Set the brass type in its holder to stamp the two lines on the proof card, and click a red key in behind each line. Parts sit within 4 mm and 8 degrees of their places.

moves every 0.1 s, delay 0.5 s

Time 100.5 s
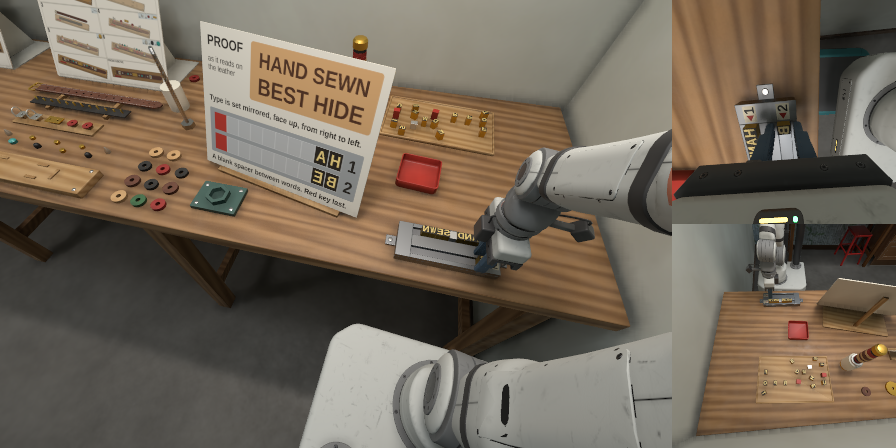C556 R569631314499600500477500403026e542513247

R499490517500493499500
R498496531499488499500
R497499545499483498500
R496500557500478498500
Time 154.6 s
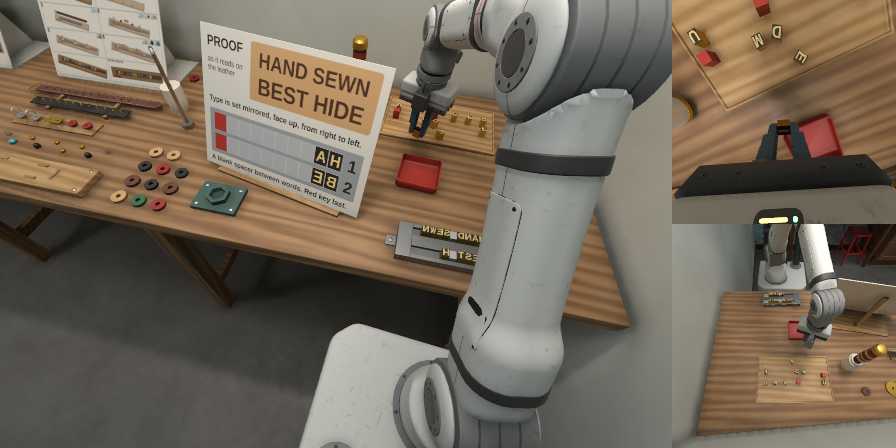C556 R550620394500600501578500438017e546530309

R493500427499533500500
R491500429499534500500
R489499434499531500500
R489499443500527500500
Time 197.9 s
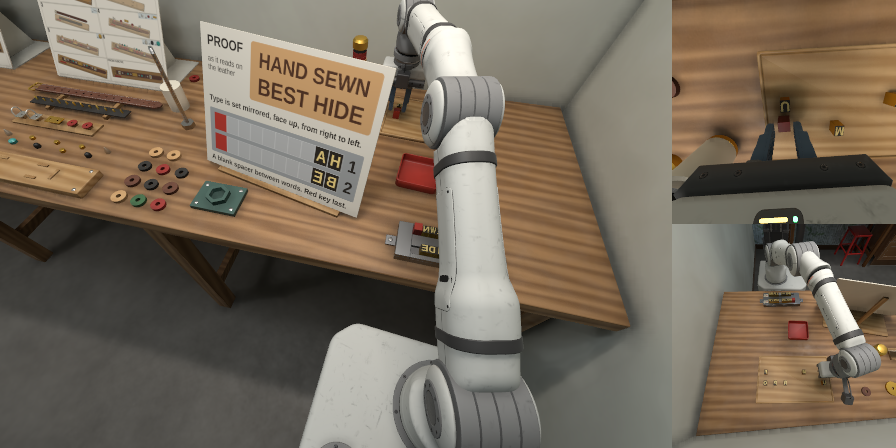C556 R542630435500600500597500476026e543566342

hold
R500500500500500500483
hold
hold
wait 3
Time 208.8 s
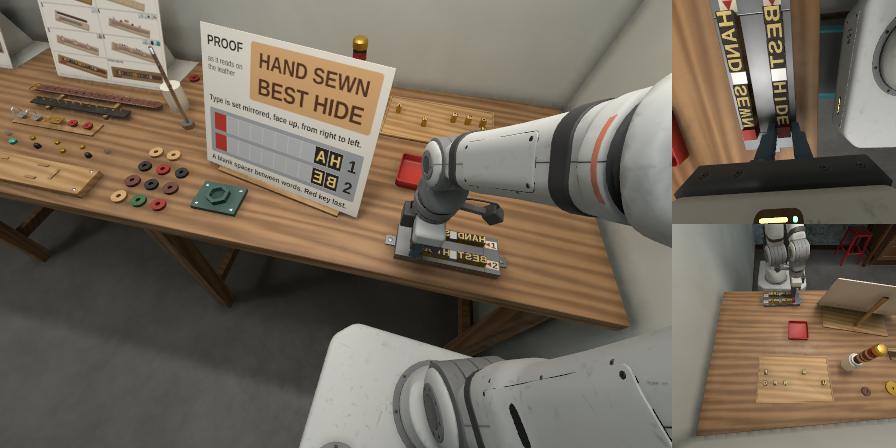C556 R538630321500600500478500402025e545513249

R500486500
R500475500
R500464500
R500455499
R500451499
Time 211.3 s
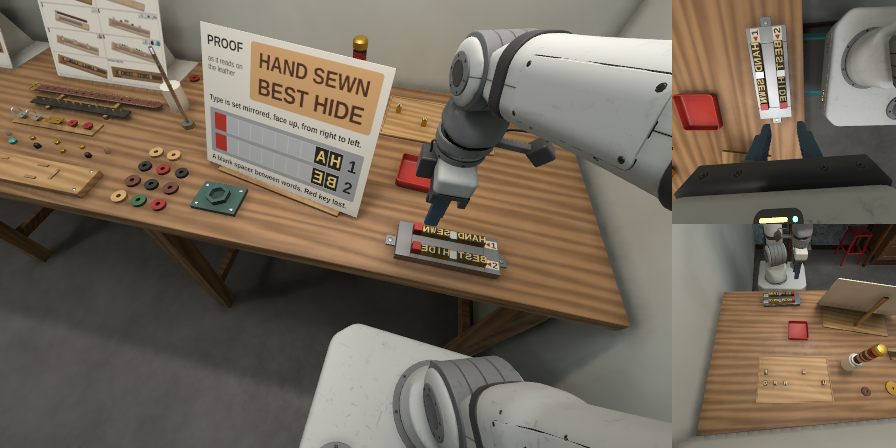C556 R538599321500600500478500402036e546515232

done
